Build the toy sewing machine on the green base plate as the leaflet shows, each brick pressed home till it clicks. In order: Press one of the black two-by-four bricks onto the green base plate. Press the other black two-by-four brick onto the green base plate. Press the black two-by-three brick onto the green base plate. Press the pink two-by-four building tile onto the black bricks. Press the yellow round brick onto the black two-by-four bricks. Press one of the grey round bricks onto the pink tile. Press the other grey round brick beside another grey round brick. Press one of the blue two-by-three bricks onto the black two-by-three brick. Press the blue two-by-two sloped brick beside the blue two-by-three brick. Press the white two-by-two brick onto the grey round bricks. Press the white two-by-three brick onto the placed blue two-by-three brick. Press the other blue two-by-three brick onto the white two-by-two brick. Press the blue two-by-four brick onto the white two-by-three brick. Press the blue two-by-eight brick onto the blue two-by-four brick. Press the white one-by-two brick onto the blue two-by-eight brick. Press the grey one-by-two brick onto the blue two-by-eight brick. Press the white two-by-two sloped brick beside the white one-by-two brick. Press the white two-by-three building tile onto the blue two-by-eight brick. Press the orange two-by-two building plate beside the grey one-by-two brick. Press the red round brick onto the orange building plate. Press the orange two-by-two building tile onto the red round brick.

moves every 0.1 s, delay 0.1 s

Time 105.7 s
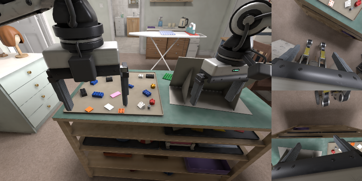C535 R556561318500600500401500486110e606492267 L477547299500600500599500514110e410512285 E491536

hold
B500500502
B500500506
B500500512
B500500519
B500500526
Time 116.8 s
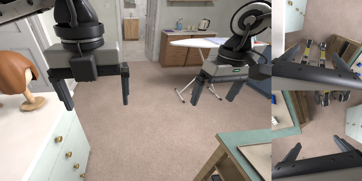C536 R557561318500600500401500486110e606492267 L477547299500600500599500514110e410512285 E491536

B513500490
B508500493
B504500497
hold
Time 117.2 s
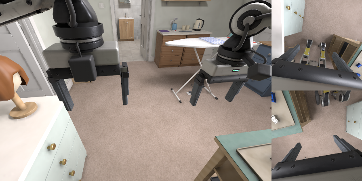C536 R556561318500600500401500486110e606492267 L477547299500600500599500514110e410512285 E491536

hold
hold
B504500500
B514500499
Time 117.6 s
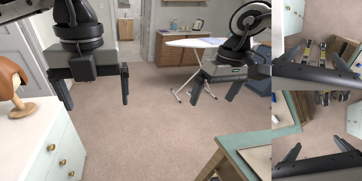C535 R556561318500600500401500486110e606492267 L477547299500600500599500514110e410512285 E491536

B528500498
B541500498
B552500498
B559500498
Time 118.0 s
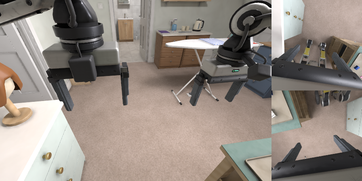C535 R556561318500600500401500486110e606492265 L477547299500600500599500514110e410512282 E491536

B563500497
B563500497
B560500497
B553500498
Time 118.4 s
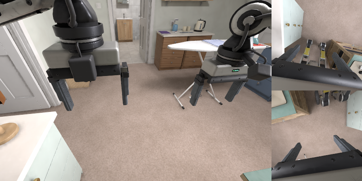C535 R556561318500600500401500486110e606492264 L477547299500600500599500514110e410512281 E491536

B544500498
B532499498
B519499499
B507500499
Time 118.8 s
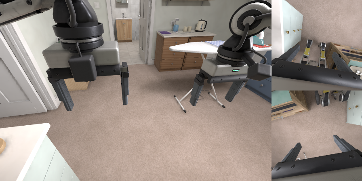C536 R556561318500600500401500486110e606492266 L477547299500600499599500514110e410512283 E491536

B503501496
B507500491
B515500485
B522499479
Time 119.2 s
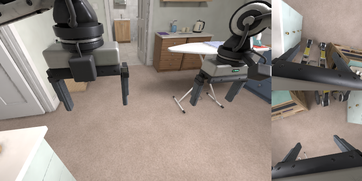C535 R556561318500600500401500486110e606492268 L477547299500600500599500514110e409512284 E491536

B527499473
B532499468
R501500500 B537499463
B541499458
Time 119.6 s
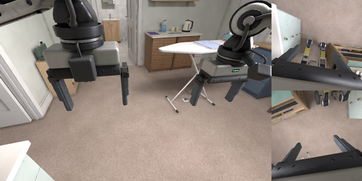C535 R556561318500600500401500486110e605492267 L477547299500600500599500514110e409512282 E491536

L501500501 B546498454
B550498449
B554497445
B558497441
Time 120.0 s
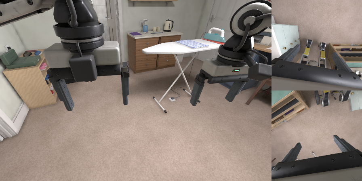C535 R557561318500600500401500486110e606492267 L477547299500600500599500514110e409512280 E491536

B562496437
B565496434
R501501500 B567496431
B569496429
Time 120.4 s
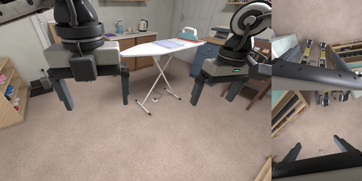C535 R557561318500600500401500486110e605492266 L477547299500600500599500514110e409512279 E491536

B571495427
B573495426
B574495424
B575495423
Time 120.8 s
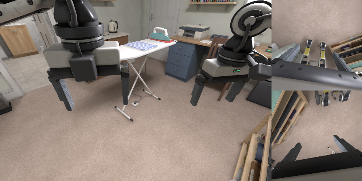C535 R557561318500600500401500486110e606492266 L477547299500600500599500514110e409512278 E491536

B576494423
B576494423
B575495423
B573495424
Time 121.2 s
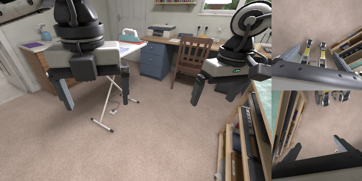C535 R557561318500600500401500486110e606492266 L477547299500600500599500514110e409512278 E491536

B572495426
B571495428
B569496430
B566496432
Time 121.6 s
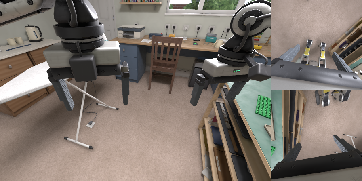C535 R557561318500600500401500486110e606492266 L477547299500600500599500514110e409512279 E491536

B563496435
B560497439
B557497442
B553497446
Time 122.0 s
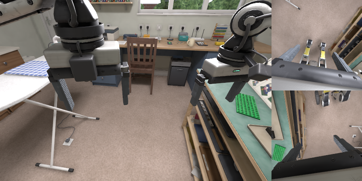C535 R557561318500600500401500486110e606492266 L477547299500600500599500514110e409512280 E491536

B549498450
B544499455
R499499500 B539499460
B534499465
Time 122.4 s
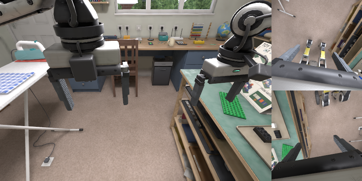C536 R557561318500600500401500486110e606492266 L477547299500600500599500514110e409512281 E491536

B529499470
B524499476
B519500481
B513500487
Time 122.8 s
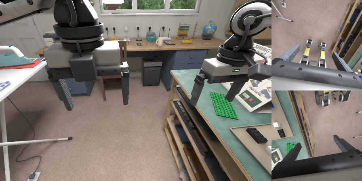C535 R556561318500600500401500486110e606492267 L477547299500600500599500514110e409512283 E491536

R499500500 L499500499 B507500492
hold
hold
hold
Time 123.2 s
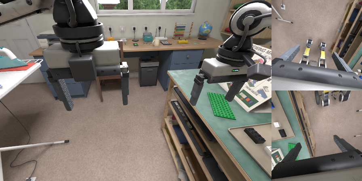C535 R556561318500600500401500486110e606492267 L477547299500600500599500514110e410512285 E491536

hold
E499500
E486502
E459507
E425512
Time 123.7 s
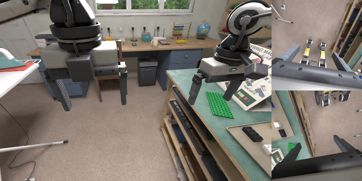C536 R554561320500600500401500483110e605492270 L475546299500600500599500517110e408512282 E490536

E398517
E385519
E392518
E417514
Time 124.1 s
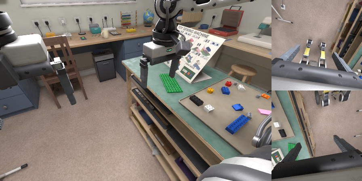C540 R512559335500600500417500445110e578490311 L448545284500600500583500555110e393511242 E466540

hold
hold
hold
hold
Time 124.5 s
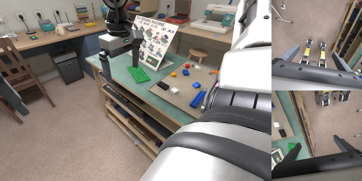C542 R487558336500600500431500428110e558489327 L437544272500600500569500572110e393510219 E453542

hold
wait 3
R501499502500502500500
R504498507501507500500
R508498512502512500500
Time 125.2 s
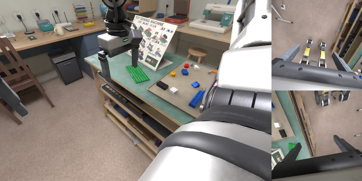C542 R487558336500600500430500429110e557489327 L437544272500600500569500572110e393510219 E453542

R511497517502518500500e507497494
R515495521503523500500e509495492
R519493526504528500500e512495491
R525493529504533501500e515497490
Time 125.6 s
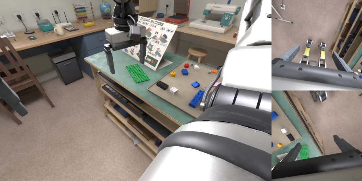C542 R493556344500600504412502452110e561488325 L437544272500600500569500572110e393510219 E453542

R530492532504538502500e517497488
R536491533504542502500e518498487
R541492533504545502500e519499487
R546493532504547503500e521501486
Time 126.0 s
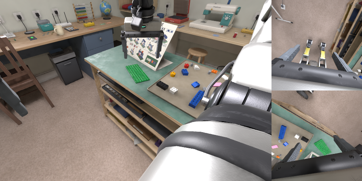C542 R507553358501600509400500509110e568488320 L437544272500600500569500572110e393510219 E453542

R551494531504550504500
R555497528503552505500
R558500524503552505500e522507485
R560502519502552505500e522510485
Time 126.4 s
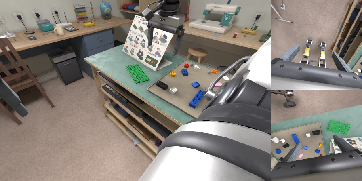C542 R529551370502599512433493574110e577489314 L437544272500600500569500572110e393510219 E453542

R560506514501552505500e521511486
R559509510500552505500e520512487
R557513506499550505500e518512487
R554516502499547505500e517514488
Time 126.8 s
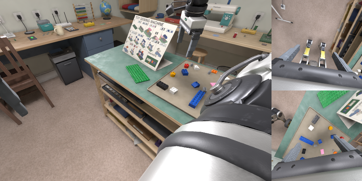C542 R554554376503599511504489599110e586494307 L437544272500600500569500572110e393510219 E453542

R550518498498543504500e516515489
R544519496497540503500e514515491
R539519494497536502500e511513493
R533519493497532502500e510512493
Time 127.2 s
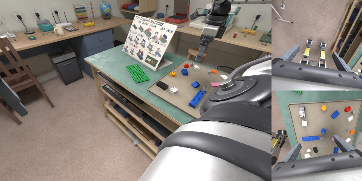C542 R574562374502600506562495578110e593500303 L437544272500600500569500572110e393510219 E453542

R528517492497528502500e508511494
R522515493497523501500e506510496
R517512494498517500500e505508497
R512509496499512500500e504506498
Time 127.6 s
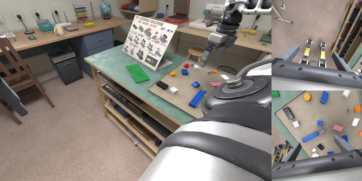C542 R585569371500600501587499549110e597505300 L437544272500600500569500572110e393510219 E453542

R507506498499507500500
R502503499499503500500
hold
hold
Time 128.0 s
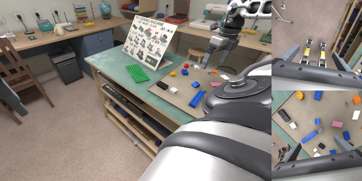C542 R588571370500600500591500540110e598506300 L437544272500600500569500572110e393510219 E453542

hold
B502500498
B509500488
B520499472
R500500501 B532499455
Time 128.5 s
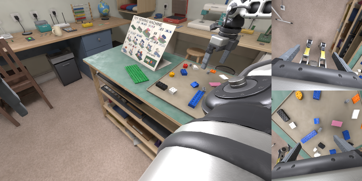C542 R588571370500600500591500541110e597507300 L436544272500600500569500572110e393510217 E453542

R501501501 L500501502 B542498443
R501500500 B549497434
L500500501 B551497431
B550497432
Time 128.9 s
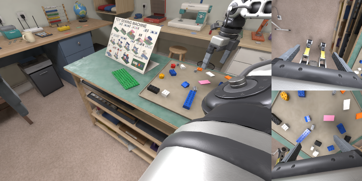C542 R589571370500600500591500541110e598506300 L437544272500600500569500572110e395510214 E453542

B546497437
B539498447
B528499460
R500500499 B516499477
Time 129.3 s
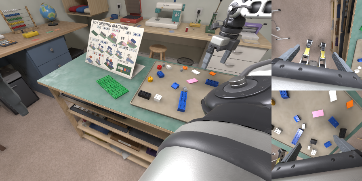C542 R589571370500600500591500541110e598506299 L437544272500600499569500572110e394510216 E453542

B508500490
R499500500 B512500491
L499500499 B525500482
R499500501 B541499470
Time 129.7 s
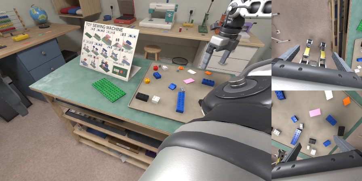C542 R588571371500600500591500541110e598506300 L437544272500600500569500572110e393510218 E453542

B553498462
L500501502 B558498457
B558498457
B553498461
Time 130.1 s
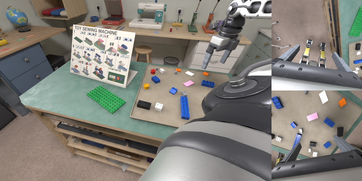C542 R588571370500600500591500541110e599506299 L437544272500600500569500572110e395510215 E453542

R501500500 B543498469
B529499478
R501500499 L501499498 B514500489
R500500499
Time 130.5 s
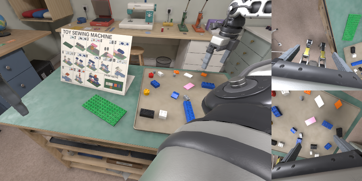C542 R588571370500600500591500541110e598506299 L437544272500600499569500572110e394510218 E453542

hold
hold
hold
hold
hold
